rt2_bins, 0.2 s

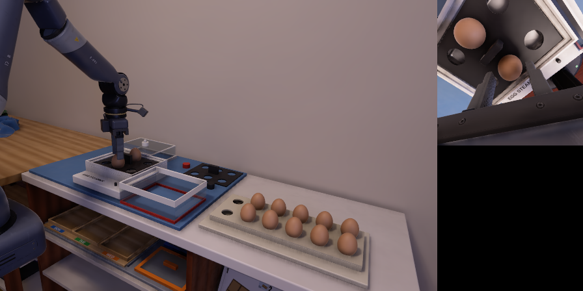R 477 23 113, 0 0 -100, -50 -87 0, 50. Base. Camera -143 -667 426, 85 44 -29, 47 -88 6

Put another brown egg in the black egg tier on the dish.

0 128 102 149 128 128 128 130 128 128 128
